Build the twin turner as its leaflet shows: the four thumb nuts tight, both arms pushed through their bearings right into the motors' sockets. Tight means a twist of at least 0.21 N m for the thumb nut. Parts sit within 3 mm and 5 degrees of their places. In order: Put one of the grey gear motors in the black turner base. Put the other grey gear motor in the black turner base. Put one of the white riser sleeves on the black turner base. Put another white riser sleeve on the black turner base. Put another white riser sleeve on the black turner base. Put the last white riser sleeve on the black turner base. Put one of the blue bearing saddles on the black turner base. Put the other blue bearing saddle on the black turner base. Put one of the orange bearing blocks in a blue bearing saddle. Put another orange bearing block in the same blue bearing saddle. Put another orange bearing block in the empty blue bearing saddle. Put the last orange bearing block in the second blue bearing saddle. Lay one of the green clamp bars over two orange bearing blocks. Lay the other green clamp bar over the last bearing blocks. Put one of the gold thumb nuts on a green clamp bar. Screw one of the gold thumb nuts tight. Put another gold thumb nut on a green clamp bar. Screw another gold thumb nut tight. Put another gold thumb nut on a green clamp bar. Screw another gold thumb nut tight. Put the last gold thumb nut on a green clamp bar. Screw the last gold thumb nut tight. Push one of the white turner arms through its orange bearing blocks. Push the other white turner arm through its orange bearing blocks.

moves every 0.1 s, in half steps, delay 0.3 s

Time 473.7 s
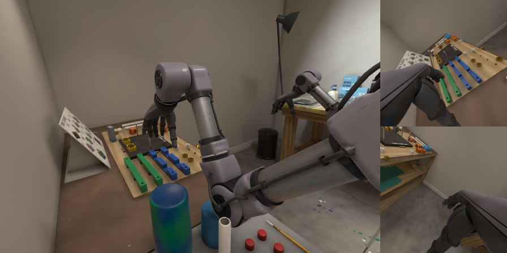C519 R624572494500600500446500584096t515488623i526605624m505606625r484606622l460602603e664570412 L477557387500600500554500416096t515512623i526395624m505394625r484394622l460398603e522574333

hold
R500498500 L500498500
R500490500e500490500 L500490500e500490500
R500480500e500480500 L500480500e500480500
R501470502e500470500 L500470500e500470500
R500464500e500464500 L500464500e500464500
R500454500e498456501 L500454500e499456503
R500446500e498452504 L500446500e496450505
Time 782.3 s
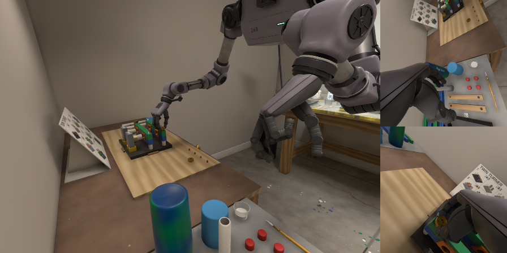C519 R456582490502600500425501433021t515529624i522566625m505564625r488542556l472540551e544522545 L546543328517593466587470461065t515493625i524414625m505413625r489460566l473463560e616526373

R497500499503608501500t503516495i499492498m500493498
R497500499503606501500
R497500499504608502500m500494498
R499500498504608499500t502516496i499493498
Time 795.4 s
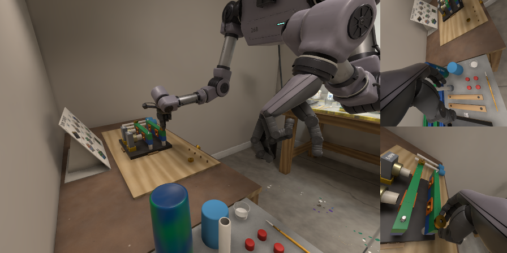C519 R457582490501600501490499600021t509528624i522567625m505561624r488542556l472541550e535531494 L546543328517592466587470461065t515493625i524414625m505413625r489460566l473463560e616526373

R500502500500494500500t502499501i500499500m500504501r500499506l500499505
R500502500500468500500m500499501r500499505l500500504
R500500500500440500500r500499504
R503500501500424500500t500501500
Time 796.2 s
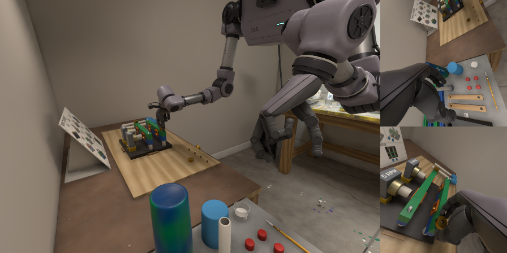C519 R456582490501600501462500592034t515522625i523572625m505571625r489540565l473538559e543533498 L546543328517592466587470461065t515493625i524414625m505413625r489460566l473463560e616526373

Rt501503499i500500499m500500499
R500500500t502515495i500495498m500497497r500500498l500500498
Rt503527489i499490496m500492495r500500497
Rt503531487i499485495m500488495l500500497
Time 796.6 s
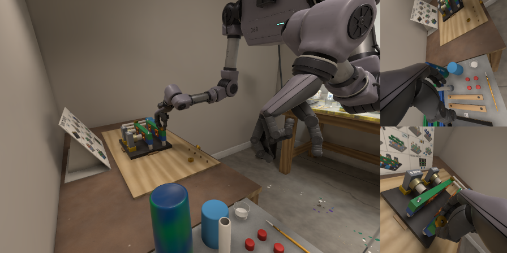C519 R456582490500600501428500569023t515527625i522566626m505564626r489540566l473538560e549534505 L546543328517592466587470461065t515493625i524414625m505413625r489460566l473463560e616526373

R498498501500504500500t503529488r500500497
R497498502500522500500t504530488i499483495m500487495r500500497l500500498
R497498502500540500500l500500498
R498498501500550500500m500488496r500501497l500500498
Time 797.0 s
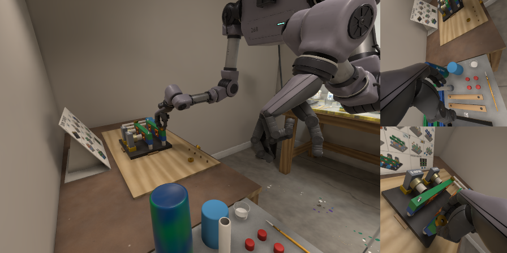C519 R456582490500600501428500569020t515530624i522566625m505564624r489540563l473538558e549534505 L546543328517592466587470461065t515493625i524414625m505413625r489460566l473463560e616526373

R499498503500552500500
R499498503502552499500t509530488i499485495m500487495r500501497l500501498
R499498503502552499500
R498498501502548499500t513530487r500501498l500501498
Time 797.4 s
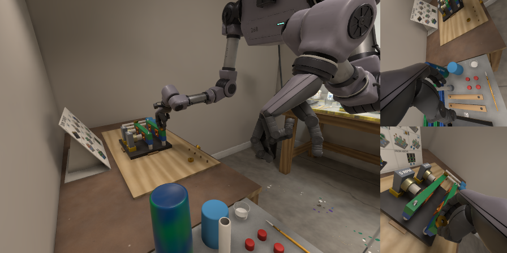C519 R456582490500600500446500584019t511530624i522565625m505564624r489540560l473538555e545533501 L546543328517592466587470461065t515493625i524414625m505413625r489460566l473463560e616526373

R498498501500540500500
R494496499501524502500t514530487i499484494m500493496r500501499l500501498
hold
hold
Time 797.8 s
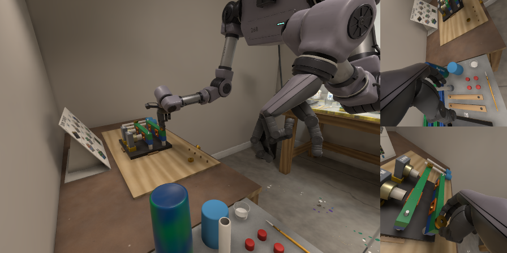C519 R457582490501600501479500598017t508531623i522565625m505561623r488541557l473539553e537532495 L546543328517592466587470461065t515493625i524414625m505413625r489460566l473463560e616526373

Rt514528488i498482494m500495498r500501500l500501500
Rt511522493i499486496m500496499
Rt504508498i500495499m500499500r500499500
Rt499500500i500501500m500500499r500499500l500499500
Rt500500499m500501500
Rt501500500i500501500
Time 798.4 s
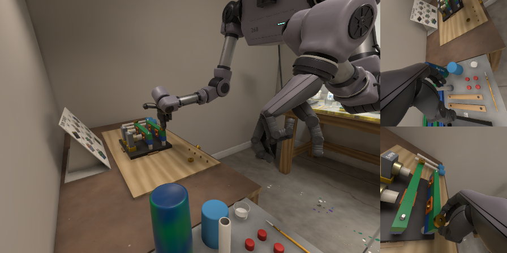C519 R457582490501600501490499599016t510532623i522566625m505560623r488543556l472540551e535531494 L547543328517592466587470461065t515493625i524414625m505413625r489460566l473463560e616526373

Ri500501500m500501500
R494498499t503499500i500503500m500503500
Rt505494500i501506500m500507500r500499503l500499502
Rt507493500i500505500m500509501r500499505l500499504
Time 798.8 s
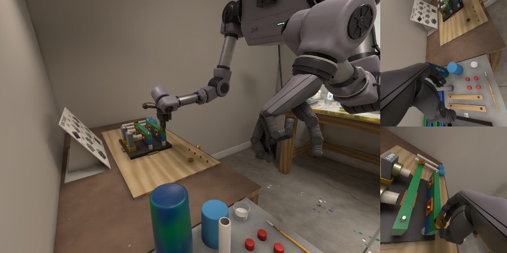C519 R457582490501600501490499599020t507529623i522567625m505561623r488542556l472540551e535531494 L546543328517592466587470461065t515493625i524414625m505413625r489460566l473463560e616526373

Rt506495501i500502500m500508502r500498507l500499506
R500500500499494498500t503498501i500499500m500503502r500499506l500499505
R500500500499468498500t501501501r500499505l500499504
R500502500498440501500t500501500r500500503
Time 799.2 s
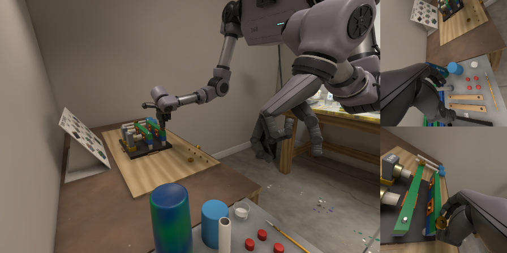C519 R456582490500600501490499599034t513522623i523573625m505570624r488541560l473538554e535531494 L546543328517592466587470461065t515493625i524414625m505413625r489460566l473463560e616526373

R503502501498426501500l500500502
R503500501500424500500t500502500i500499500m500498500
R500498500500438500500t500506500i500496500m500495500
R502500499500454500500t500509500i499492500m500492500
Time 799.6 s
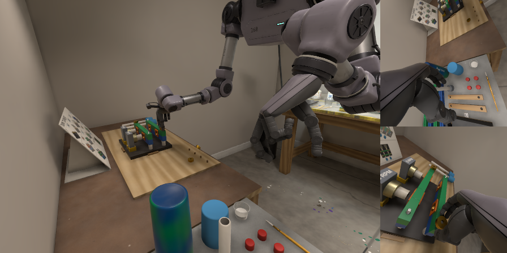C519 R456582490501600500468500595034t515522624i523572625m505571625r489540565l473537558e539532497 L546543328517592466587470461065t515493625i524414625m505413625r489460566l473463560e616526373

R500500500498476501500t500511500i499490500m500490500
R500500500498490501500t500499500i500495500m500494500
Rt500506498i500497499m500497498
R500502500500502500500t502520493i499492497m500493496r500500498l500500498
